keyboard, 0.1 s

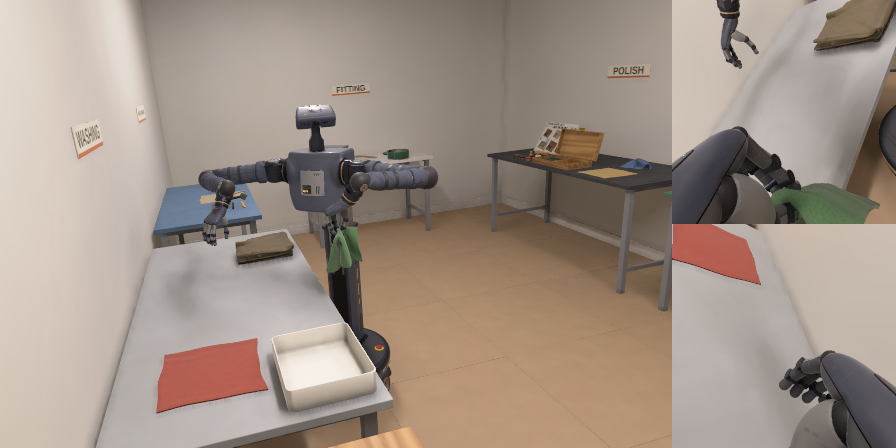R -534 612 1933, 0 100 1, -46 1 -89, 65, tips 15 7 124, 21 87 125, 4 87 125, -13 87 121, -28 90 109. L -34 562 1769, 0 100 0, 94 0 -34, 5, tips 10 -31 124, 23 -50 126, 3 -51 126, -13 -48 122, -28 -49 109. Base. Camera 835, -2 29 96, 100 8 0

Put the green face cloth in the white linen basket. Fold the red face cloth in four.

L> x5 B 0 0 3.7
